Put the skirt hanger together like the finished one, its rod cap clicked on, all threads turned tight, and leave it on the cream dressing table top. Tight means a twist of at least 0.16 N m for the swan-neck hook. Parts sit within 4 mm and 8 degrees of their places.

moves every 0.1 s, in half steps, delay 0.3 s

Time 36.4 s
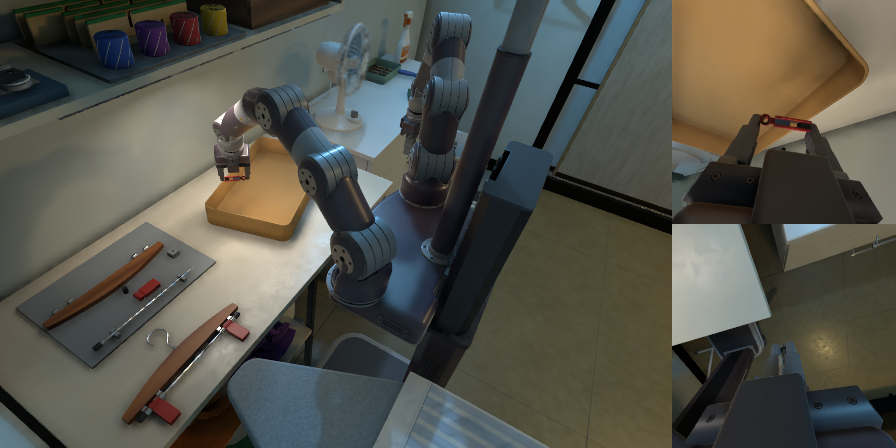C542 R574682548501600500560500580008e571570505 L441684509494593537401499486064e479593439

L612500586517522497500
L612498584518522499500
L612498584518522499500
L612498586519522497500
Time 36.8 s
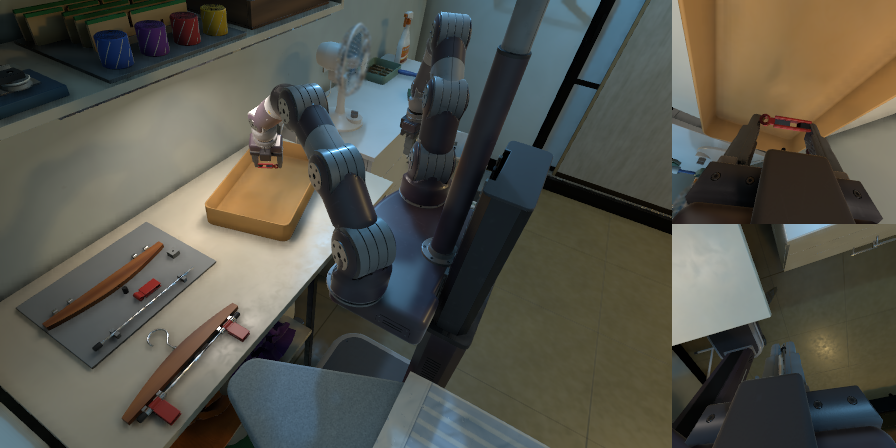C542 R574682548501600500560500580008e571570505 L462684526501590544400501501064e489597447

L615500583519522495500
L617502579523520496500
L621506570528518493500
L629510563532516490500
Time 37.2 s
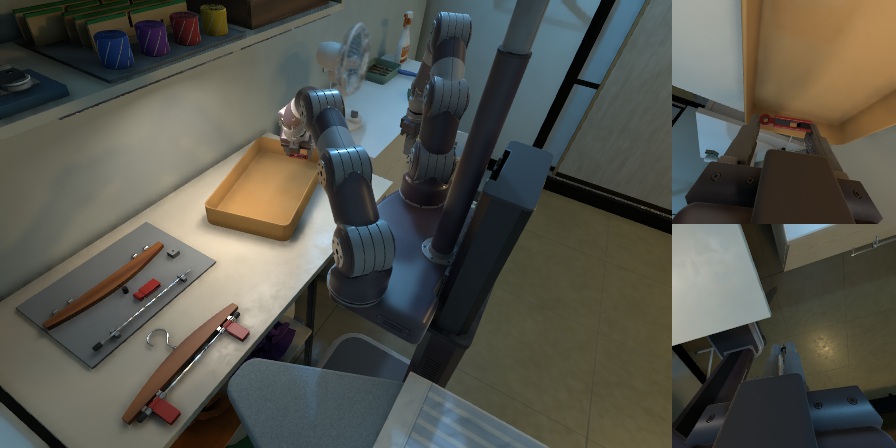C542 R574682548501600500560500580008e571570505 L486684544510584554401501517064e499603455

L629512561537516489500
L622520556534514490500
L583548536524510492500
L543574518513506496500e518588514
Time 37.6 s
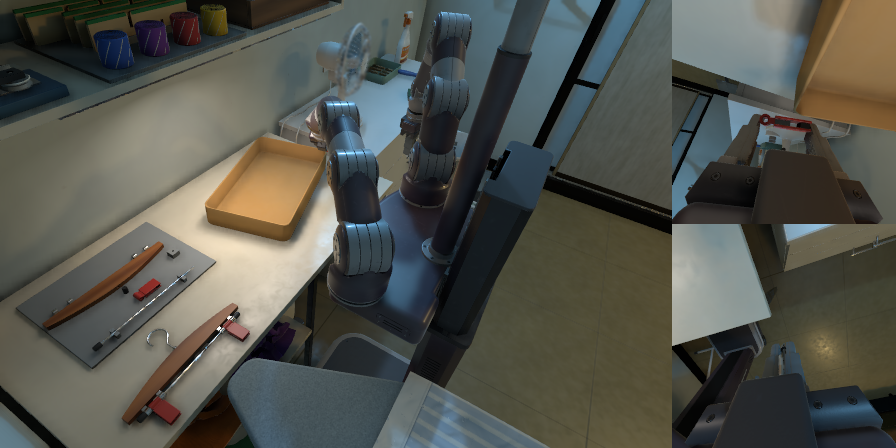C542 R574682548501600500560500580008e571570505 L513686559521571567404501529064e510613460

L515572507507502497500
L504554501
L501530496502500500500
hold
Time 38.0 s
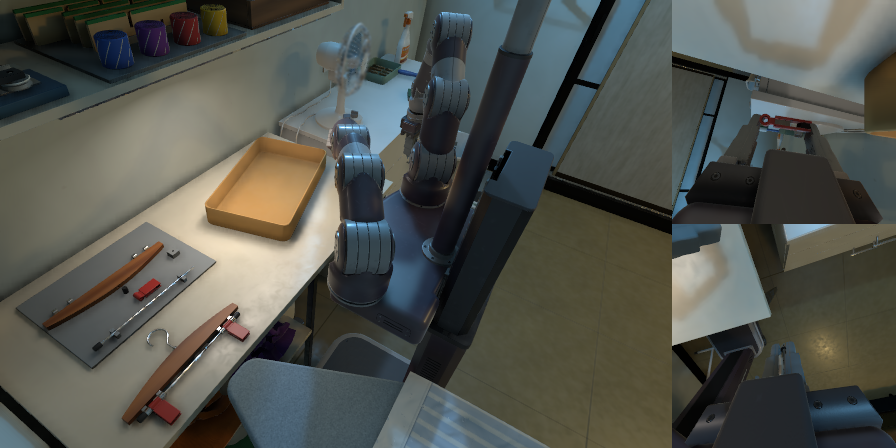C542 R574682548501600500560500580008e571570505 L528698566529560574407500536064e514630463

hold
L501498496
L501500496
L499510494
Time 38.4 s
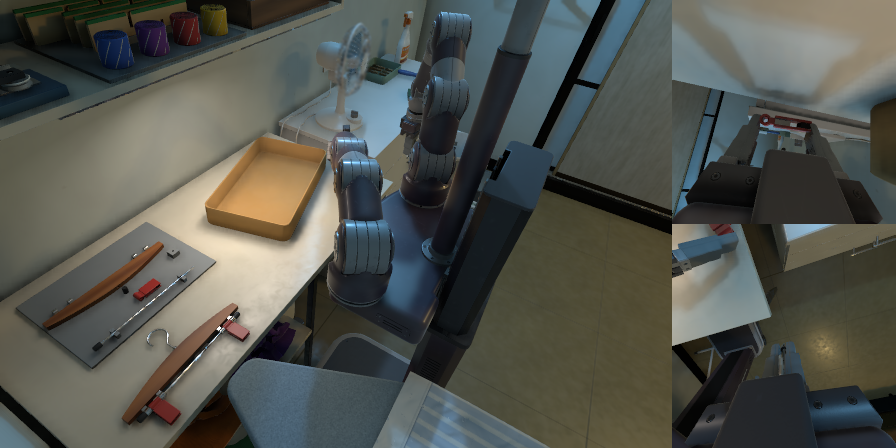C542 R574682548501600500560500580008e571570505 L528704566529559575407500536064e514634463

L498520491
L497522493
L499518496
L499512496
